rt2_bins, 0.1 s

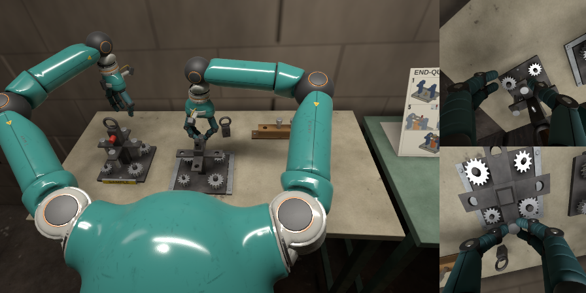R 459 10 980, 2 8 -100, 17 98 8, 11, tips 0 -15 145, 12 13 146, -12 14 146. L 558 292 1016, 0 0 -100, -58 -81 0, 48, tips 0 33 145, 12 -32 147, -12 -32 147. Base. Camera -199 -137 1571, 71 10 -70, 7 -100 -7

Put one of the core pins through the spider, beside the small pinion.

0 128 128 126 128 128 128 255 128 128 128 128 128 128 128 128 128 128 128 128 128 128 128 156 128 128 128 128 128 128 128 128 128 128 128 128
